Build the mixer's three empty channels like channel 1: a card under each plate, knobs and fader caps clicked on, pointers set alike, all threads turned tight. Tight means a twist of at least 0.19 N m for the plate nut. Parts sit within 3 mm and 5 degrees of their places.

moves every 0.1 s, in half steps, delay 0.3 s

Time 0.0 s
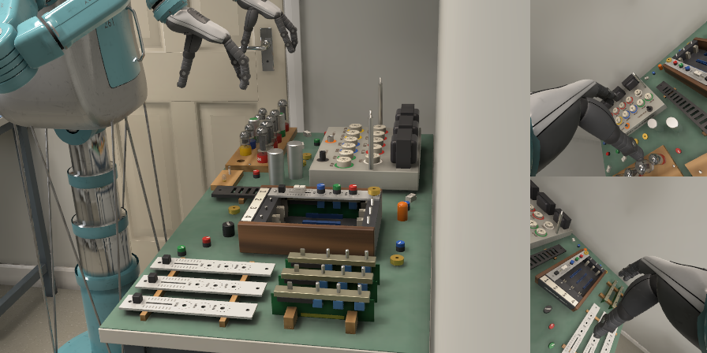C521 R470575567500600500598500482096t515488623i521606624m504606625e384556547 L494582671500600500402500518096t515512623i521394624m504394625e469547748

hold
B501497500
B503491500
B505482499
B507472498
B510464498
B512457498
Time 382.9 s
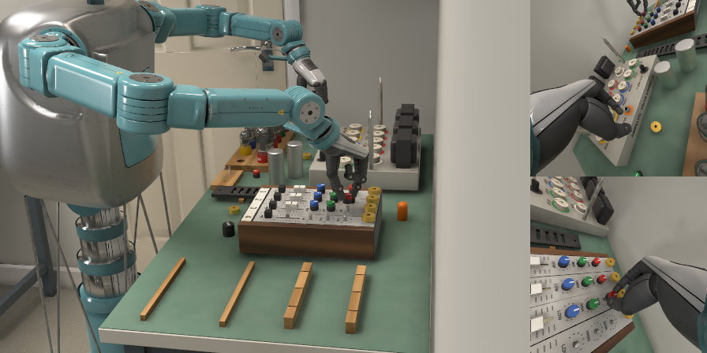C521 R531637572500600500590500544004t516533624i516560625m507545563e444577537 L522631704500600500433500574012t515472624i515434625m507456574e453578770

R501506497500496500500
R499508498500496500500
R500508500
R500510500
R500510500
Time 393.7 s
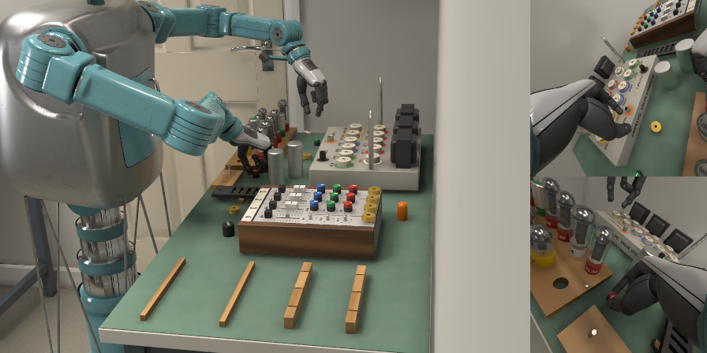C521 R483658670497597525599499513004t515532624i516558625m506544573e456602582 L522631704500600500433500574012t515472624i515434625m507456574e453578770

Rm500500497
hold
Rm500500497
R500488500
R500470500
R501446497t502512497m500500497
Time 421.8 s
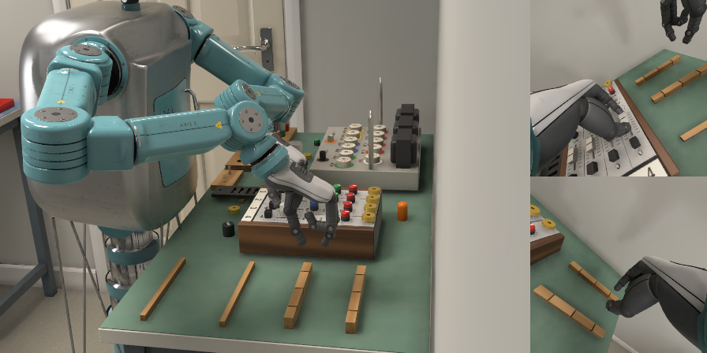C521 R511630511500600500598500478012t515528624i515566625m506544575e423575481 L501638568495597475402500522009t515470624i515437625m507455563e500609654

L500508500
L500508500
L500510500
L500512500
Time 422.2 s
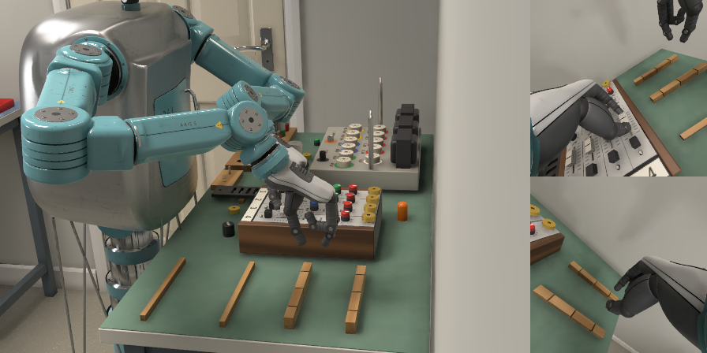C521 R511630511500600500598500478012t515528624i515566625m506544575e423575481 L501639568494597475403500525009t515470624i515437625m507455563e501609655

L500512500
hold
hold
hold
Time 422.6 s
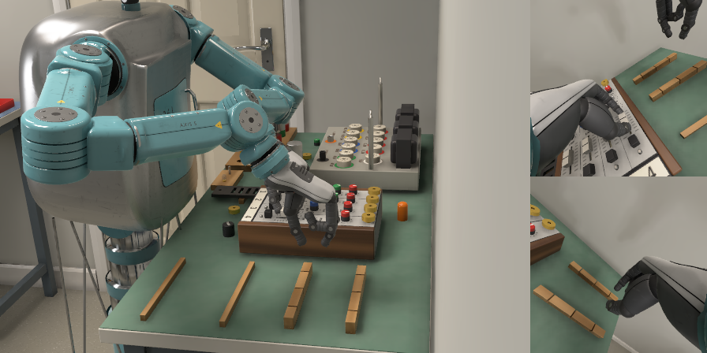C521 R511630511500600500598500478012t515528624i515566625m506544575e423575481 L501641568494597475403500526009t515470624i515437625m507455563e500610656

Lt500493498i501507498
Lt501500500i500501500
Lt500501500i500499500
Lt500502500i500498500
Lt500502500i500498500
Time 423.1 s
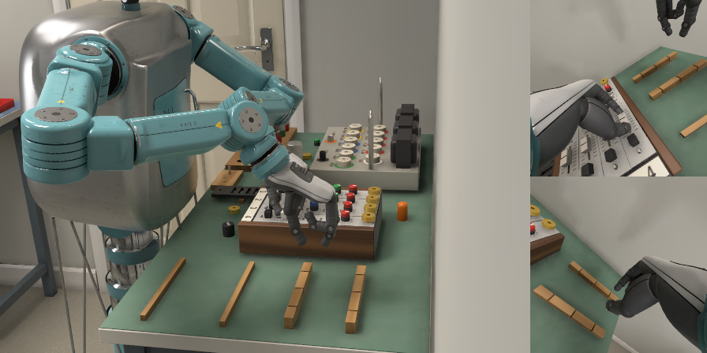C521 R511630511500600500598500478012t515528624i515566625m506544575e423575481 L501642568494597475403500526010t515470624i515436625m507455563e500610656

Lt500503500i500497500
Li500497500m500500501
Lm500501505
Lm500500506
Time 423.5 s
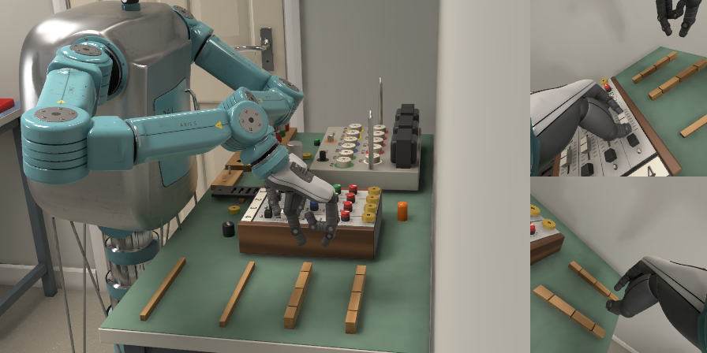C521 R511630511500600500598500478012t515528624i515566625m506544575e423575481 L501642568494597475403500526013t515473624i515434626m507455563e500610656

Lm499500506
Lm499500503
Lm500500502
Lm500500502
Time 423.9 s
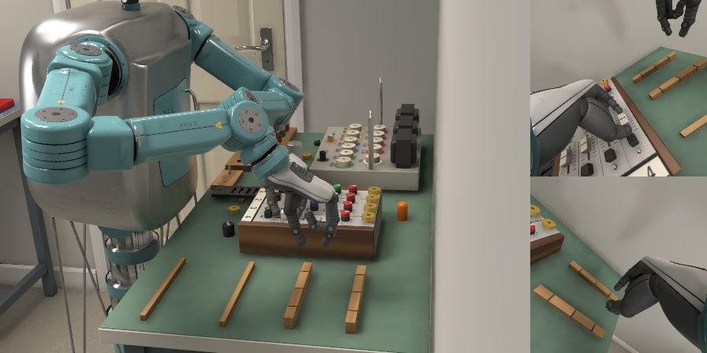C521 R511630511500600500598500478012t515528624i515566625m506544575e423575481 L501642568494597475403500526016t515475624i515431626m507456567e500610656

Lm500500502
Lm500500502
L500492500m500500502
L500474500m500500502
L496468500508500503500
L487476499524502510500m500500501e509464459
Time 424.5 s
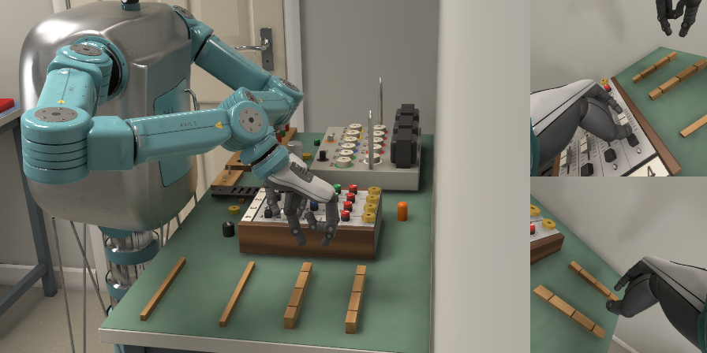C521 R511630511500600500598500478012t515528624i515566625m506544575e423575481 L501642568494597475403500526017t515475624i515431626m506456572e500610656

L480488500536502513500m500500501e512444445
L478496500540504514500e512434441
L484502502532502510500e508444456
L494504500516500506500e506466478
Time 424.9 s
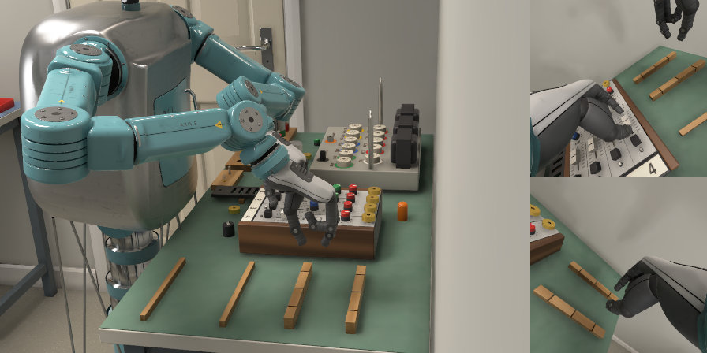C521 R511630511500600500598500478012t515528624i515566625m506544575e423575481 L500637568491598482404495526017t515475624i515431626m506456573e501606652

L500506500
L500508500e504490500
L500510500e505486502
L500512500e504488500
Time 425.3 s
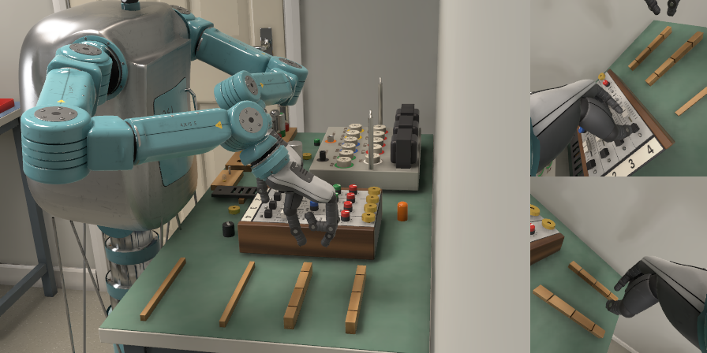C521 R511630511500600500598500478012t515528624i515566625m506544575e423575481 L496637569483599504405483525017t515475624i515431626m506456574e503595643

L498516501e504492500
L497522499e502496499
L497528499e499502498
L495532498i500496501
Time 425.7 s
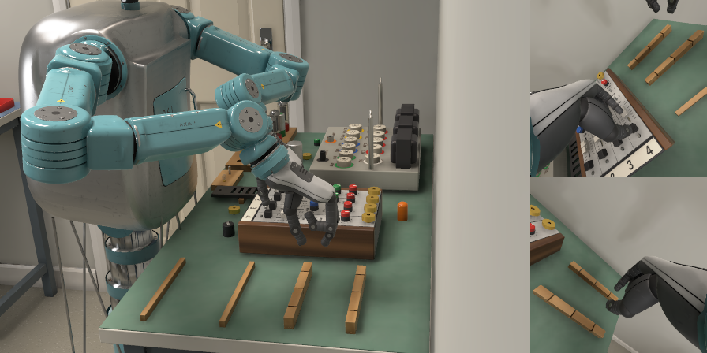C521 R511630511500600500598500478012t515528624i515566625m506544575e423575481 L496638569484599504405483525016t515475624i515432625m506456574e504592643

L494534500503502503500
L493538503i499492502
L494538507i498489503
L496534510i498485505
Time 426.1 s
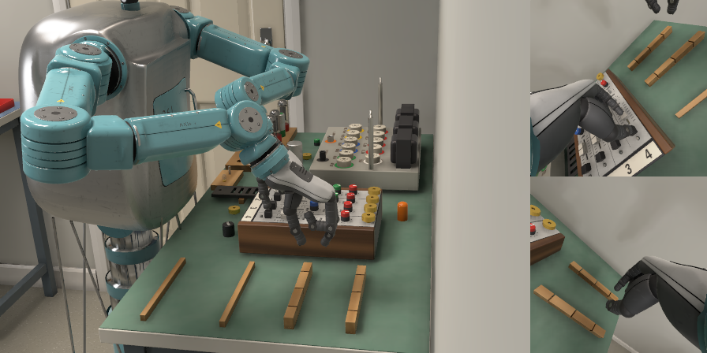C521 R511630511500600500598500478012t515528624i515566625m506544575e423575481 L497640568485599503404485525013t515475624i516437624m506456574e505591643

L497534514i498482505
L498534516i497479505
L496532517i497477505
L498528516t500501500i496474505
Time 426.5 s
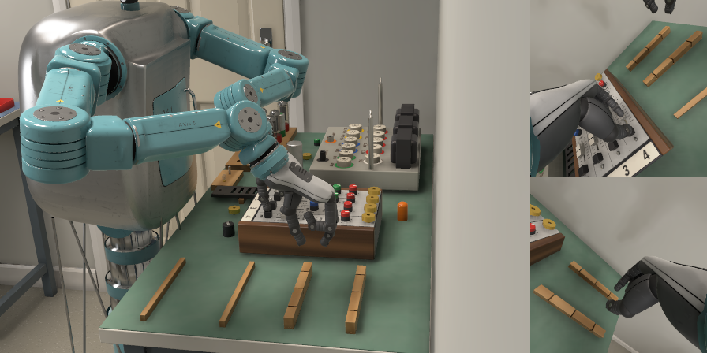C521 R511630511500600500598500478012t515528624i515566625m506544575e423575481 L497640568485599503405485526010t515474624i517442622m506456574e504591642

L499520513i496473505
L500508511i495472504
L503496507i495472503
L507486506i495474501e504482498
